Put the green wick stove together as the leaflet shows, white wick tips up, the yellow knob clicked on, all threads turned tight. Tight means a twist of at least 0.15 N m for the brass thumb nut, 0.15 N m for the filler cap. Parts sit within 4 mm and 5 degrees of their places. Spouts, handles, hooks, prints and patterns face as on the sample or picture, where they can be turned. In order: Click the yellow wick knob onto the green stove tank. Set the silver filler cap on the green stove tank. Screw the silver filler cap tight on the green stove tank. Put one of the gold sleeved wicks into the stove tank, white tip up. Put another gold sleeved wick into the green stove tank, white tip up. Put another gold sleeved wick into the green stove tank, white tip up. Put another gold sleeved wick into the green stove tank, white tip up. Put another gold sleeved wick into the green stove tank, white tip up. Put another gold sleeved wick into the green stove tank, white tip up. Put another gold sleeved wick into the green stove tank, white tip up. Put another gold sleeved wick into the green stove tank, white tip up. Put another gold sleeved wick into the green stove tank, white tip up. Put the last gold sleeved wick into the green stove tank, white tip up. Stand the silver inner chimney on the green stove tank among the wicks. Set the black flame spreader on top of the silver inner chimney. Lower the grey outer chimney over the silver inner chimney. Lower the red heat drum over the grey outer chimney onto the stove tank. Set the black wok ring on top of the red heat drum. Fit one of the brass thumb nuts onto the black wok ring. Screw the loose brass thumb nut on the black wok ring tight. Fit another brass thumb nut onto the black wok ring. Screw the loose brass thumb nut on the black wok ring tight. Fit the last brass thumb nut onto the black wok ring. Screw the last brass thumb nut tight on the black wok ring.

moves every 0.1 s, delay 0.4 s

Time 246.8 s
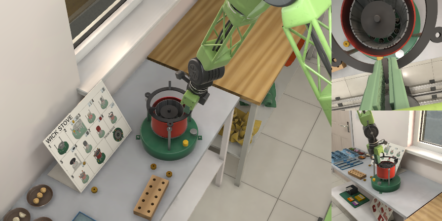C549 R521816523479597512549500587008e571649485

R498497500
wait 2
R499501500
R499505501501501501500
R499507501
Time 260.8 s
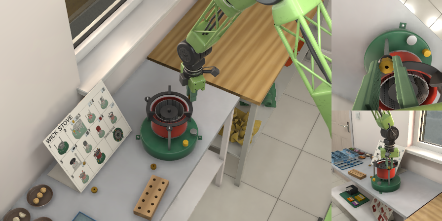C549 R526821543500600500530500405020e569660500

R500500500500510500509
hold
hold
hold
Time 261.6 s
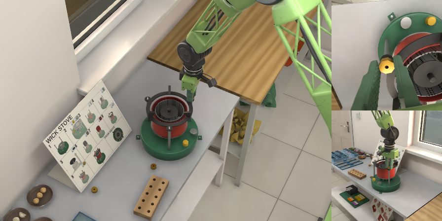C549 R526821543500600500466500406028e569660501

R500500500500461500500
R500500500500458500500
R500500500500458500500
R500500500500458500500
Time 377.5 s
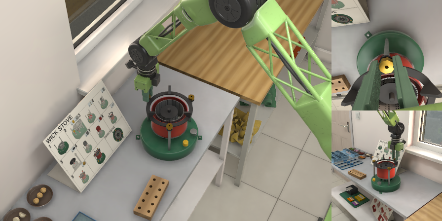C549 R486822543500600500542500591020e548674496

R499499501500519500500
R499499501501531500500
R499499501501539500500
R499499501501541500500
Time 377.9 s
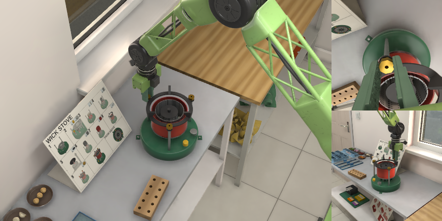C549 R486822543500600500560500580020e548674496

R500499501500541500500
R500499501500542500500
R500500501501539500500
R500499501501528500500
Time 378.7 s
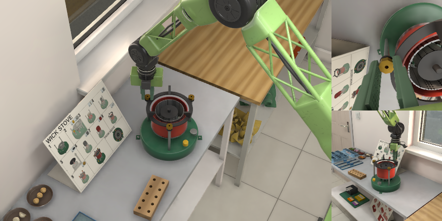C549 R485822543500600500599500489020e548674496

R500499501500515500500
R500499501500524500500
R500500501500534500500
R500500501500540500500
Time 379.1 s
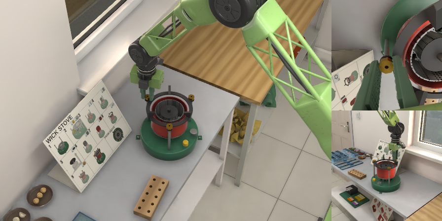C549 R485822543500600500595500468020e548674496

R500499501500541500500
R500499501500541500500
R500499501500542500500
R500499501500542500500
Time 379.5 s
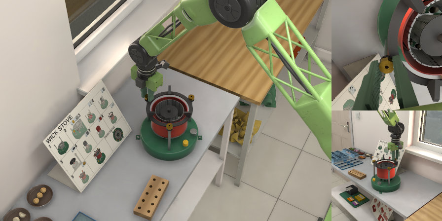C549 R485822543500600500574500433020e548674496

R500499501500542500500
R500499501500533500500
R500499501500518500500
R500499501500508500500
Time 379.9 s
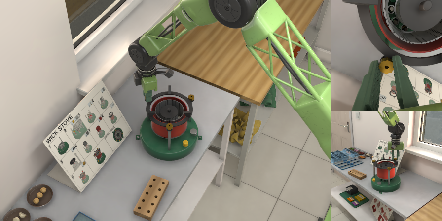C549 R485822543500600500522500402020e548674496

R500499500500504500500
R500499500500503500500
R500499500500504500500
hold
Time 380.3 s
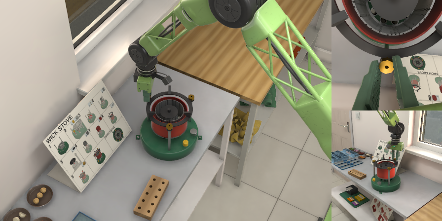C549 R485822543500600500482500402020e548674496

hold
R500499501500500500510
R500499501500500500509
R500500500
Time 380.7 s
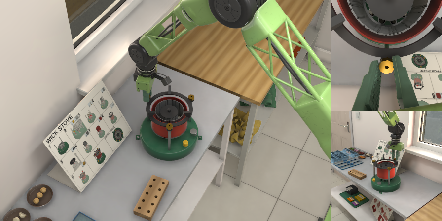C549 R485822543500600500477500403020e548674496

hold
R500500500500497500500
R501500500500483500500
R501500500500468500500
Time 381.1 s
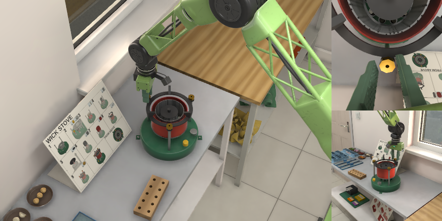C549 R485822543500600500477500403029e548674496

R500500500500460500500
R500500500500458500500
R500500500500458500500
R500500500500458500500
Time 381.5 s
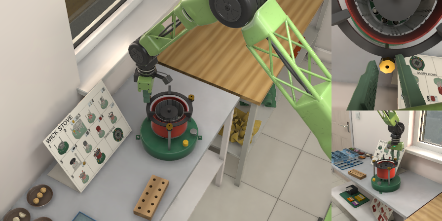C549 R486822543500600500493500400029e548674496

R500500500500458500500
R500500500500458500500
R500500500500458500500
R500500500500458500500
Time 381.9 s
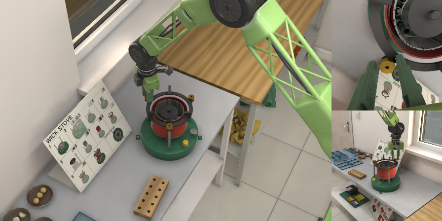C549 R486822543500600500552500415029e548674496

R500500500500458500500
R500500500500458500500
R500500500500458500500
R500500500500458500500
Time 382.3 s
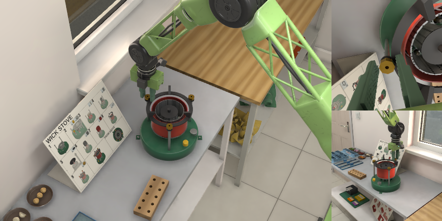C549 R486822543500600500592500461029e548674496

R500500500500458500500
R500500500500458500500
R500500500500458500500
R500500500500458500500
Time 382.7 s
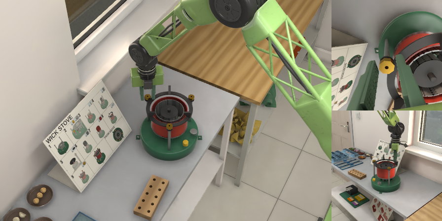C549 R486822543500600500598500522029e548674496

R500500500500458500500
R500500500500458500500
R500500500500458500500
R500500500500458500500
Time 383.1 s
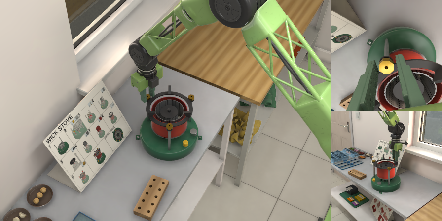C549 R486822543500600500567500575029e548674496

R500500500500458500500
R500500500500458500500
R500500500501458500500
R500500500501458500500
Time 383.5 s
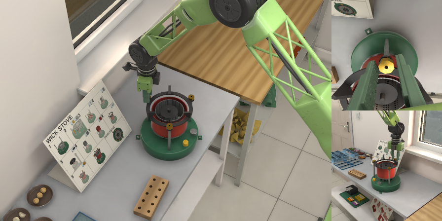C549 R486822543500600500511500599029e548674496

R500500500500458500500
R500500500500458500500
R500500500500458500500
R500500500500458500500
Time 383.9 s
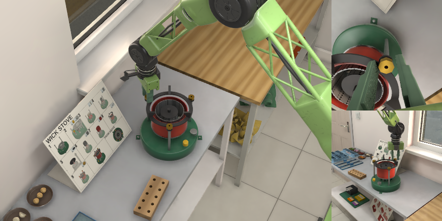C549 R486822543500600500451500587029e548674496

R500500500500458500500
R500500500500458500500
R500500500500458500500
R500500500500458500500
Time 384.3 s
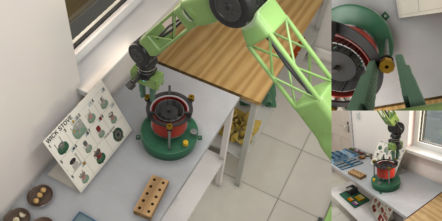C549 R486822543500600500409500542029e548673496

R500500500500458500500
R500500500500464500480
R500500500500478500500
R500500500500491500500
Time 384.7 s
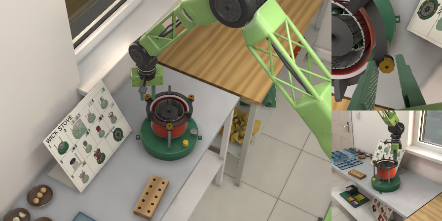C549 R486822543500600500402500481029e548674496

hold
hold
hold
hold
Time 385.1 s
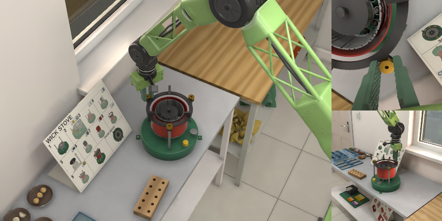C549 R485822543500600500419500442021e548674496

R500499500500517500500
R500499500500534500500
R500499500500541500500
R500499500500541500500
R500499500500541500500
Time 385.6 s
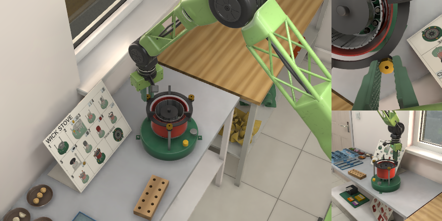C549 R485822543500600500419500441020e548674496

R500499500500541500500
R500499500500541500500
R500499500500541500500
R500499500500541500500
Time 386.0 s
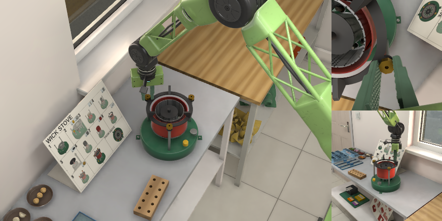C549 R485822543500600500400500492020e548674496

R500499500500541500500
R500499500500541500500
R500499500500541500500
R500499500500541500500
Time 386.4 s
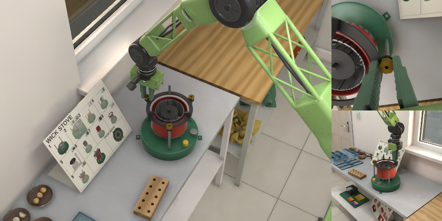C549 R486822543500600500413500550020e548674496

R500499500500542500500
R500499500500542500500
R500499500500542500500
R500499501500539500500
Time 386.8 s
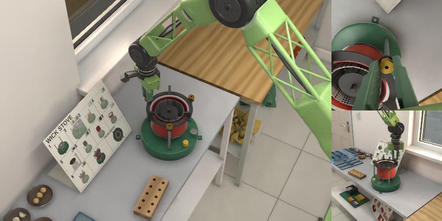C549 R486822543500600500457500590020e548674496

R500500500500500500500
hold
hold
hold
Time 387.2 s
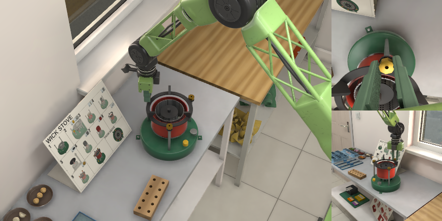C549 R486822543500600500523500597020e548674496

hold
R500500500500500500500
R500499500500506500500
R500499500500512500500
R500499500500511500500
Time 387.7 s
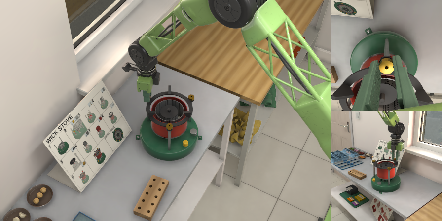C549 R485822543500600500517500599020e548674496

hold
hold
R500499500500511500500
R500499500500518500500
